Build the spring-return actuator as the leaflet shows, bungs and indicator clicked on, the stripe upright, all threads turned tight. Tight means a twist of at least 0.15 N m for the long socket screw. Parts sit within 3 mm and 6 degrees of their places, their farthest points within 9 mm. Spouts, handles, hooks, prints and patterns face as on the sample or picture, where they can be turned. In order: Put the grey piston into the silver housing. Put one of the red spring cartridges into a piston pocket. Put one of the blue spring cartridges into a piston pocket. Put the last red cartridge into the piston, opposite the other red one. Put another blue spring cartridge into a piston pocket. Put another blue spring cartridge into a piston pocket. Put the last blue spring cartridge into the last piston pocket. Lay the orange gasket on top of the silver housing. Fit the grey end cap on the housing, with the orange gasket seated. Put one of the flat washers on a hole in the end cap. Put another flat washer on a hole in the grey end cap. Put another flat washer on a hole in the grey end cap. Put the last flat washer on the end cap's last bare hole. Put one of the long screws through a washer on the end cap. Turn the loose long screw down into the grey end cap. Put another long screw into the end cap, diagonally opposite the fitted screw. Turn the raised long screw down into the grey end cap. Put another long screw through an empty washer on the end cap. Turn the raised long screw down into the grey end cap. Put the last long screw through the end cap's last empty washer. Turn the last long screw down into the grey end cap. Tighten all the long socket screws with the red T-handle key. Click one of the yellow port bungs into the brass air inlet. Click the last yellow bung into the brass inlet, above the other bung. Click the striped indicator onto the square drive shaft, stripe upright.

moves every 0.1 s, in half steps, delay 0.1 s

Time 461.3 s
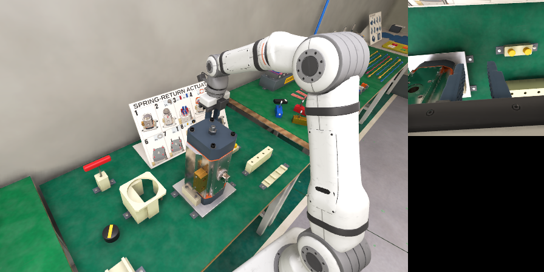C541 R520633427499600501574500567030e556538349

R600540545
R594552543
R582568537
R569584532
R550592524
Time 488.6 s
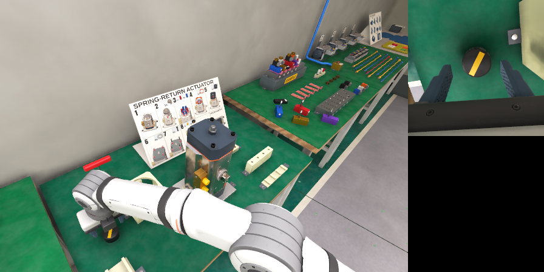C541 R440668336489598514580501561065e528587290

R500538500
R500542500
R500538500
R500530500
R500514500
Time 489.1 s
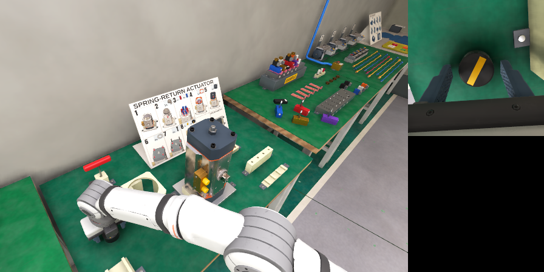C541 R440677336489598514580501561065e527591291

R500504500
hold
R500500500500500500460
R500500500500500500460
R500500500500500500460
R500498500500500500460
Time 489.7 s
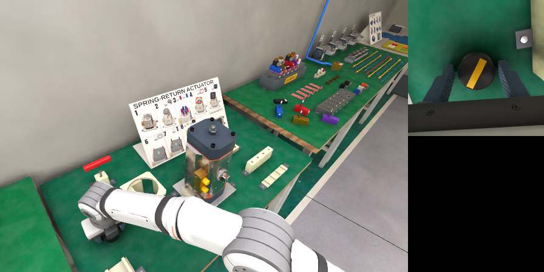C541 R440678336489598514580501561055e527592291

R500498500500500500460
R500498500500500500490
R502492500500500500490
R500478500502498500490
R500454500505494507500
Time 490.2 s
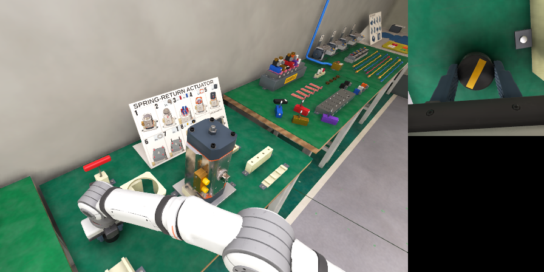C541 R440678336489598514579501561046e527592291

R500430500510488515500
R504412500516482522500
R510406501517478524500
R516410500519478526500
R522412498519480526500
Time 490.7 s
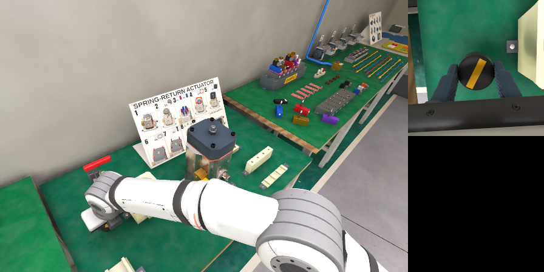C541 R441659337471593522570505571046e535573287

R529418495521480525500
R537422494521480525500
R543430495523480525500
R549434493523480525500
R553440492526480523500
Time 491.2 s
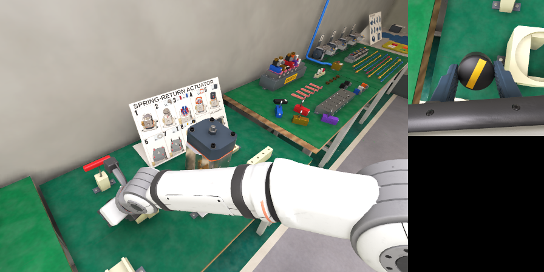C541 R449639335447578532555503583046e552551281

R559446493526482523500
R565452493526482523500
R571458494528484523500
R577464498530486523500
R584472505530490523500
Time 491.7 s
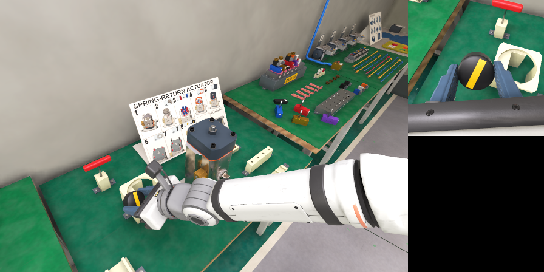C541 R464627333429560537542494590046e571537275

R587482510532490522500
R593492514532492522500
R598502521534496520500
R602514527534500520500
R603522534534504520500
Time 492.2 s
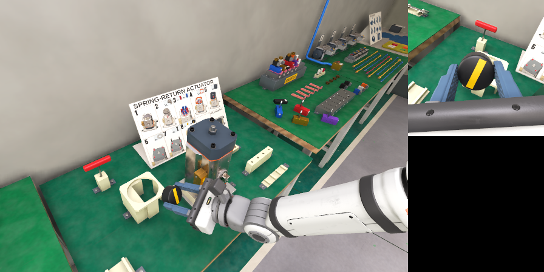C541 R490624337416531545538474588046e583532274

R602532538530508517500
R602538542528510515500
R600542543529514513500
R599544547527516513500
R597546549525518513500
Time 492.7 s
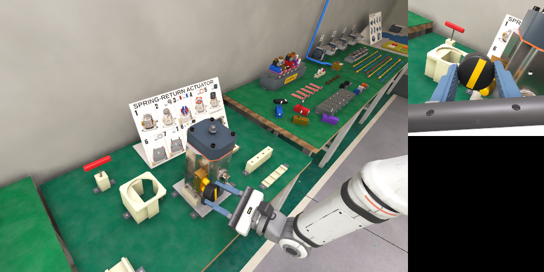C541 R513632345417508556548459577046e580539290

R589544550523520513500
R573538550521520512500
R547526546519514510500
R520514534513508508500
R502504518509502505500
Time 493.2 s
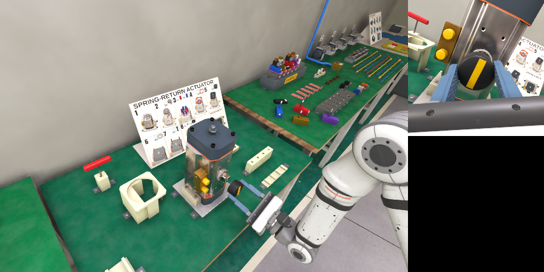C541 R534643359427487567563450559046e578556315

R497500506
hold
hold
hold
hold
R491498509
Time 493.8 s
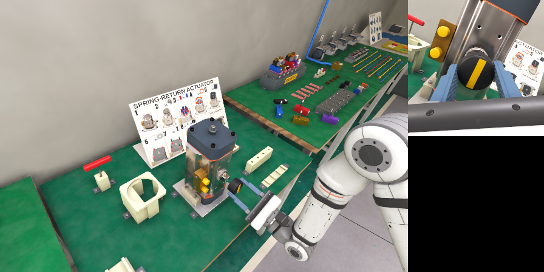C541 R534643360428484567564450558046e577559318

R482498516
R480498520
R484500516
R488500515
R489500513
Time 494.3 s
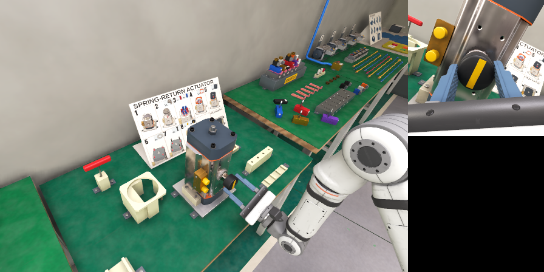C541 R531643364428484567564450558046e576559318

R488500515
R489500513
R489500513
R489500511
R493500509
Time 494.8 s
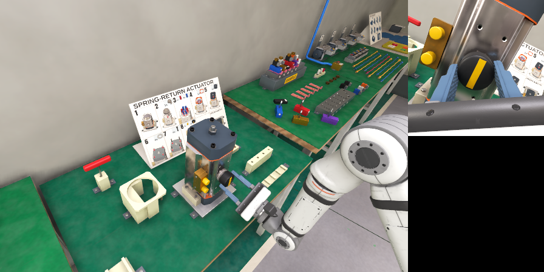C541 R528643367427484567564450558046e575560317

hold
hold
R498500504
R502500498
R504500496
hold
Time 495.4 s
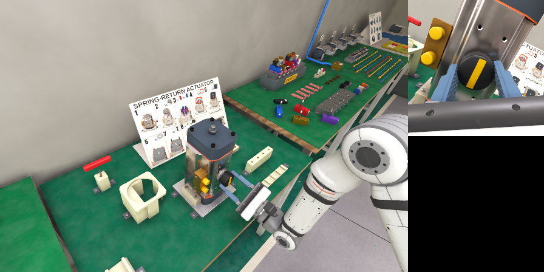C541 R528643367427484567564450558046e576559317

hold
R502500498
R500500500500502500511
hold
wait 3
R500500500
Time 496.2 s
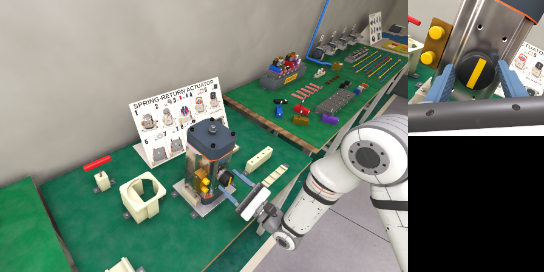C541 R528643367428485567565450558057e575559317

R502500498
R507500493
R514500485
R523498474
R532498465
R536498462
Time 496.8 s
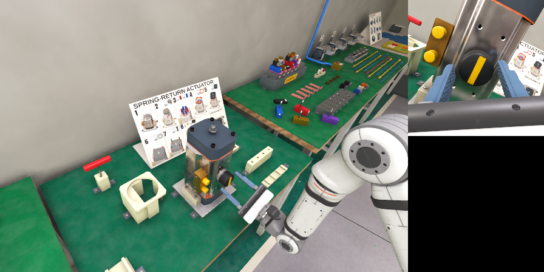C541 R530643364428485568565450558057e576559317

R534500464
R525500473
R516500482
R507500491
R502500496
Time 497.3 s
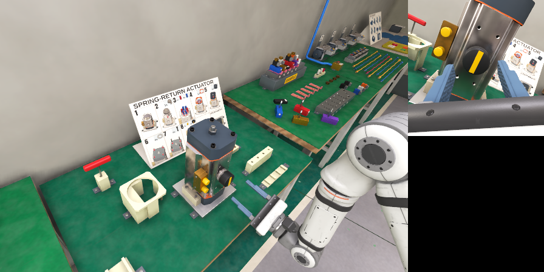C541 R537643356428485568565450557057e578559318

hold
hold
hold
hold
hold
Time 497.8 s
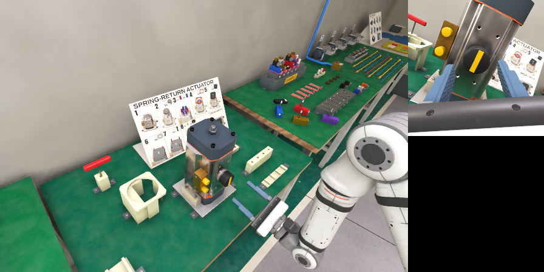C541 R538643356428485568565450557057e578559318

hold
hold
hold
hold
hold
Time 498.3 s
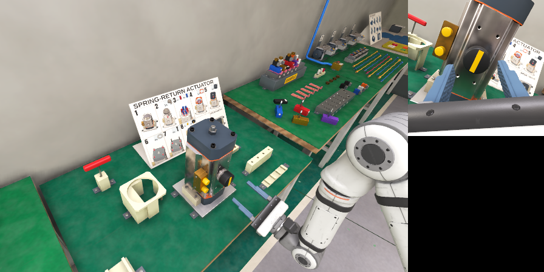C541 R538643356428485568565450557057e578559318

done
